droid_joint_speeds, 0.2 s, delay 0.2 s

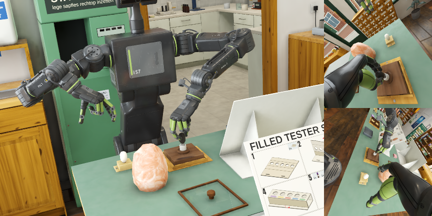R joints 45 67 -26 108 104 -86 -37, 410 -291 205, 0 0 -100, 32 95 1, 96, tips 16 -12 123, 24 105 124, 6 106 125, -10 40 66, -21 39 60. L joints 97 29 -110 97 101 -36 -12, 475 4 99, 0 1 -100, -29 96 0, 17, tips 15 -31 123, 24 -63 125, 6 -64 125, -10 -41 58, -21 -41 52. Torso joints 460. Base. Camera 1752 -447 676, -91 27 -32, 32 94 -10

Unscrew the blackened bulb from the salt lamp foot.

[0.00, 0.01, 0.00, 0.01, 0.00, 0.00, 0.00, 0.00, 0.000, 0.000, 0.000, 0.000, 0.000, 0.000, 0.000, 0.000, 0.000, 0.000, 0.000, 0.000, 0.000, 0.000, 0.000, 0.03, -0.06, 0.02, 0.34, -1.38, -0.51, 2.25, 0.97, 0.000, 0.006, 0.000, 0.000, 0.000, 0.000, 0.003, -0.005, 0.000, -0.002, -0.006, -0.005, -0.002, -0.006, -0.005, 0.000, 0.000, 0.000, 0.00]
